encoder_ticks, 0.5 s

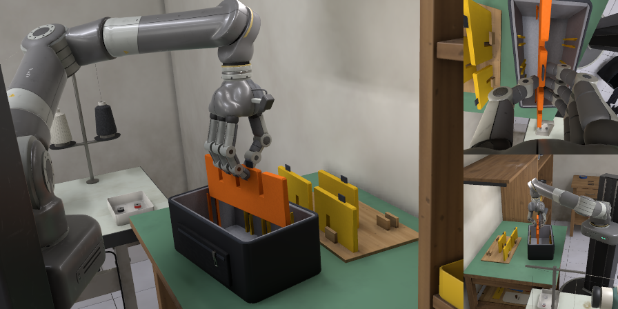R joints -16 68 -102 114 25 112 93, 363 -324 208, -7 2 -100, -65 76 6, 6, tips 0 -14 175, 30 15 177, 0 15 177, -30 16 178. Torso joints 722. Base. Camera -679 -479 559, 94 16 -30, 14 -99 -10
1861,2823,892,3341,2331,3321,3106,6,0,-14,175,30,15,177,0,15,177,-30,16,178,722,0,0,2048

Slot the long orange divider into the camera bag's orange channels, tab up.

1886,2875,952,3383,2437,3281,3084,0,0,11,163,30,-2,170,0,0,171,-30,-1,171,722,0,0,2048
